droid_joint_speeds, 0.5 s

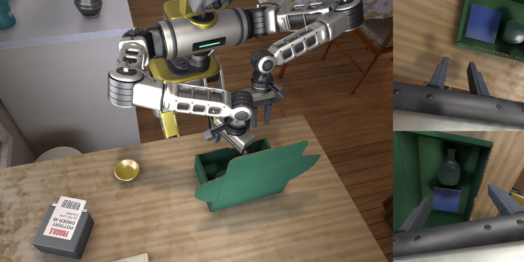R joints 112 22 -104 92 -70 84 -42, 447 -60 140, 1 0 -100, -95 -32 -1, 102. L joints 126 33 -114 133 -93 69 -85, 365 92 122, 38 -2 -93, -6 -100 0, 34. Torso joints 295. Base. Camera 882 -389 952, -53 26 -81, 36 93 6

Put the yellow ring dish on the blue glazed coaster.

[0.05, 0.59, 0.01, 0.49, -0.08, 0.08, -0.77, 0.08, 0.00, 0.00, 0.00, 0.00, 0.00, 0.00, 0.00, 0.69, 0.001, 0.000, 0.000, 0.000]
